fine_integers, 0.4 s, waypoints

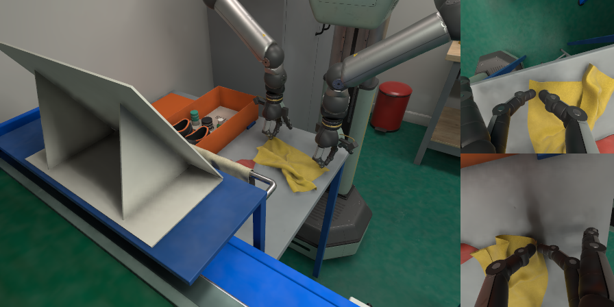R 412 -104 37, 1 0 -100, -99 10 -1, 0, tips 0 -11 143, 23 84 143, 0 7 145, -23 87 141. L 461 123 36, 0 -1 -100, 94 -34 0, 4, tips 0 11 145, 23 -103 129, 0 -10 147, -23 -103 129. Base. Camera 1274 372 711, -62 -49 -61, -59 80 -5
41204,-10419,3660,-21037,23311,-99,5,0,-1099,14316,2303,8364,14331,0,676,14462,-2303,8681,14147,46062,12346,3552,25664,18050,-59,354,0,1148,14472,2303,-10257,12910,0,-976,14685,-2303,-10262,12892,0,0,0

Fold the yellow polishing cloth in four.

41203,-10414,3652,-21039,23313,-97,0,0,-690,14182,2303,8896,13930,0,-75,14143,-2303,8959,13922,46027,12253,2761,25728,17963,-74,2351,0,2225,14501,2303,-10267,12900,0,-2089,14684,-2303,-10225,12885,-9,-4,5
